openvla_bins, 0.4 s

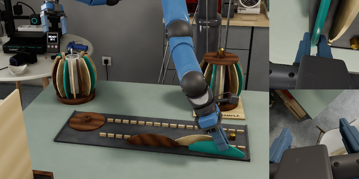R -365 -273 1786, 16 98 -10, -66 3 -75, 94. L 276 172 1208, 46 85 26, 30 -42 86, 17. Base. Camera 1593, -2 -90 -43

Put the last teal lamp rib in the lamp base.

128 128 128 128 128 128 255 128 128 128 128 128 128 0 128 128 128
